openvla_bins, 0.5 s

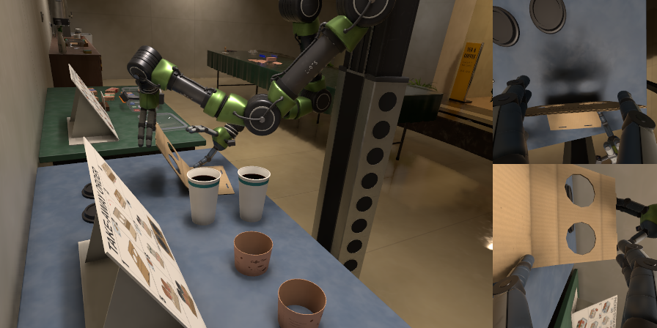R -185 -56 1204, -80 34 -50, -7 -87 -48, 126, tips 0 -72 146, 12 71 147, -12 71 147. L -305 -94 1068, -12 91 40, -7 -41 91, 126, tips 0 75 145, 12 -74 147, -12 -74 147. Base. Camera 520, 6 -92 -39

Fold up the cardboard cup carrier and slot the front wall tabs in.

128 128 128 128 128 128 254 128 128 128 128 128 128 128 128 128 184 105 132 127 123 142 255 128 128 128 128 128 128 128 128 128 128 128 128
